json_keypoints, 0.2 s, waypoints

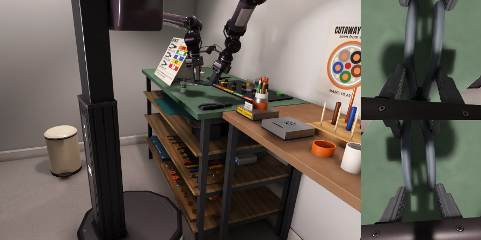R 467 -13 927, -18 38 -91, 91 42 0, 43. L 426 76 924, 6 -13 -99, -91 -41 0, 44. Base. Camera -345 -975 1187, 51 79 -35, 84 -54 2
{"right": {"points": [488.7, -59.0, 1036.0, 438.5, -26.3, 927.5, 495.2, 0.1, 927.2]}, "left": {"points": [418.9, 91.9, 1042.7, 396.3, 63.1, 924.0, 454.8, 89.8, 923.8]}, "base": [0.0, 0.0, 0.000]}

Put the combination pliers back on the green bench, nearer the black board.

{"right": {"points": [493.4, -62.8, 1042.3, 448.1, -27.3, 933.7, 496.4, -5.8, 933.4]}, "left": {"points": [425.7, 88.8, 1049.0, 406.7, 62.2, 930.3, 457.2, 84.1, 930.1]}}
